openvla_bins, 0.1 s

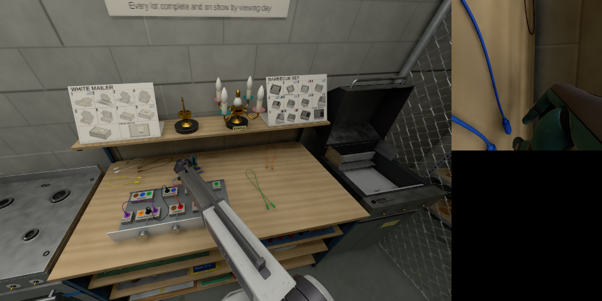R -202 109 1138, 60 31 73, -54 -52 66, 8, tips 15 29 122, 15 66 123, 6 36 87, -9 31 79, -18 32 70. Base. Camera 825, 0 -79 -61

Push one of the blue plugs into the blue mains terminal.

128 132 131 128 128 128 20 128 128 128 128 128 128 128 128 128 128 128 128 128 128 128 128 128 128
